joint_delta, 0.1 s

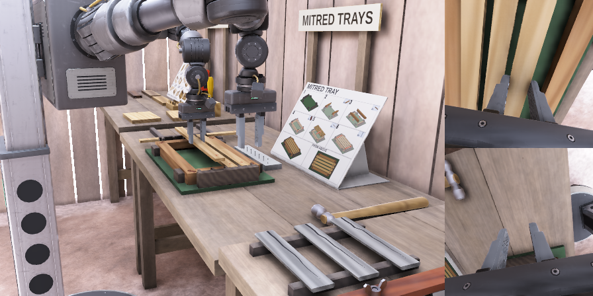R joints 125 72 -124 136 -82 6 -109, 344 -431 187, 0 0 -100, -99 16 0, 32. L joints 96 -4 -110 106 -69 0 102, 404 -6 93, 0 1 -100, -99 11 0, 29. Torso joints 710. Base. Camera -176 -1259 434, 46 85 -26, 88 -47 0

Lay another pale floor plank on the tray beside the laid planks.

R500500500499500500500500 L487497490491503488493489 B500500500
